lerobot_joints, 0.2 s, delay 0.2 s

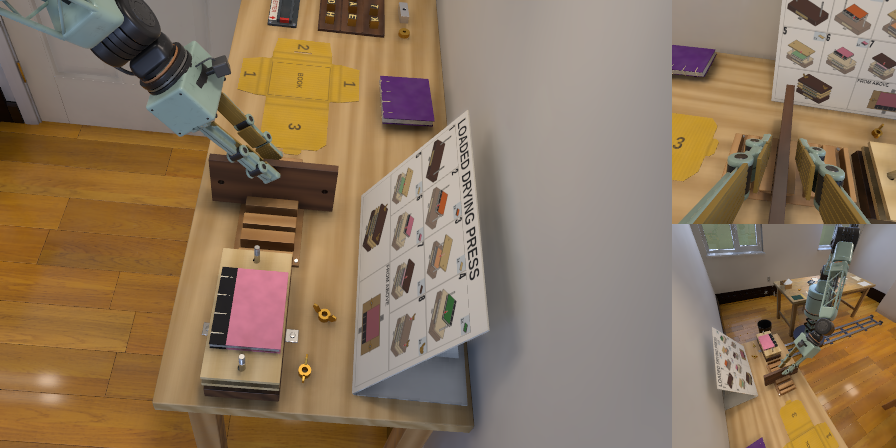R joints 42 55 82 115 -32 -77, 703 -828 130, -1 -64 -77, -100 2 0, 38. Torso joints 155. Base. Camera -70 -893 995, 60 -6 -80, 3 -100 10
{"j1.pos": 42.0, "j2.pos": 54.8, "j3.pos": 81.9, "j4.pos": 114.5, "j5.pos": -32.2, "j6.pos": -76.8, "grip.pos": 21, "t1.pos": 155.4, "forward.pos": 0.0, "left.pos": 0.0, "turn_left.pos": 0.0}

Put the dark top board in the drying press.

{"j1.pos": 42.4, "j2.pos": 55.4, "j3.pos": 81.4, "j4.pos": 113.9, "j5.pos": -31.6, "j6.pos": -76.9, "grip.pos": 21, "t1.pos": 155.5, "forward.pos": 0.0, "left.pos": -0.1, "turn_left.pos": 0.0}
